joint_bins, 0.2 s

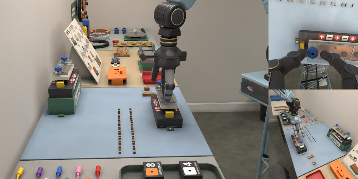R joints 70 21 59 132 -28 40 118, 489 -141 122, 0 -1 -100, -32 -95 0, 32, tips 0 -29 176, 30 124 157, 0 26 178, -30 123 159. Torso joints 476. Camera 1043 862 558, -37 -86 -35, -92 39 0

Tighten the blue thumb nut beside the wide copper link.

139 136 144 128 114 133 83 54 128 128 128 128 128 128 128 128 128 128 129 127 128
